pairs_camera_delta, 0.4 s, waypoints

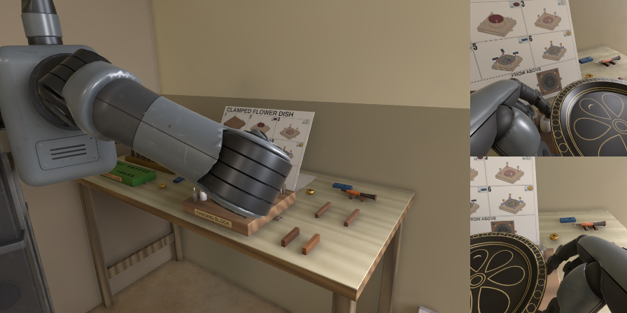R 75 81 921, -28 66 70, 88 -12 47, 33, tips 17 12 124, 27 80 124, 6 44 75, -13 40 67. L -51 33 1090, 40 90 -18, -72 18 -67, 33, tips 16 -12 124, 27 -80 125, 6 -44 75, -13 -40 67. Base. Camera 469, -4 -95 -29

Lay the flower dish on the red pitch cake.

R: position x=-1 y=+13 z=+6 rotation rx=+0.3 ry=-0.2 rz=+0.0 grip=-2 thumb thumb_x=+2 thumb_y=+0 thumb_z=-1 index index_x=+0 index_y=-2 index_z=+1 middle middle_x=+0 middle_y=+0 middle_z=-1 ring ring_x=+0 ring_y=+0 ring_z=+0 | L: position x=+0 y=+14 z=+2 rotation rx=-0.1 ry=+0.0 rz=+0.1 grip=-1 thumb thumb_x=+4 thumb_y=-1 thumb_z=-1 index index_x=+0 index_y=+0 index_z=-1 middle middle_x=+0 middle_y=+0 middle_z=+0 ring ring_x=+0 ring_y=+0 ring_z=+0 | base forward=+0 left=+0 turn_left=-0.1
